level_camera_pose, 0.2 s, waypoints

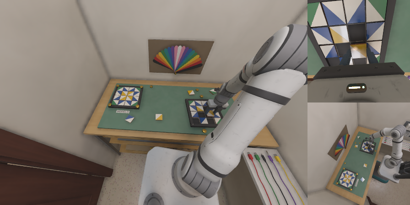R 404 617 399, 0 100 0, 100 0 -2, 47. Base. Camera 672, 0 78 62, 100 0 0
R601654350500600500600500498047 B500500500

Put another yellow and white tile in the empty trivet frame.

R601655350500600500600500497037
